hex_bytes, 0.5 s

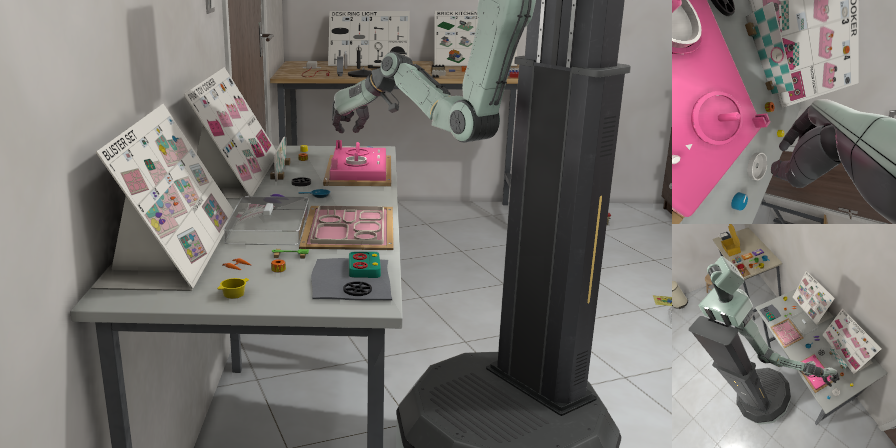R 33 512 2201, -3 80 60, -100 0 -5, 11, tips 19 35 149, 21 77 150, 8 52 90, -13 48 79. Base. Camera 601, 0 35 94, 100 1 0

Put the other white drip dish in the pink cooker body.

7A380E8A98F97FC943A457FC7218017FD8E3801800800800800800800800800800
